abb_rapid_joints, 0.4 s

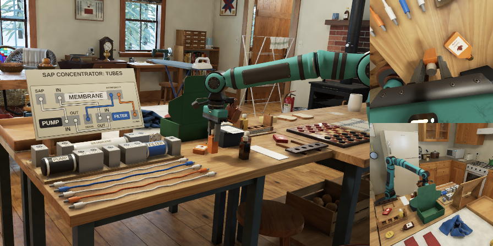R joints 43 11 94 0 75 128, 576 -480 90, 0 1 -100, 16 -99 -1, 31. Base. Camera 1195 840 495, -34 -91 -24, -94 34 5
MoveAbsJ [43.0,11.2,93.7,0.2,75.1,127.6], vmax, fine, tool0;
g_MoveTo 31.3;
Set_base [0.0,0.0,0.0];

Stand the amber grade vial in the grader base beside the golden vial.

MoveAbsJ [46.0,10.2,85.1,0.2,84.9,123.2], vmax, fine, tool0;
g_MoveTo 0.0;
Set_base [-0.1,-0.3,0.0];
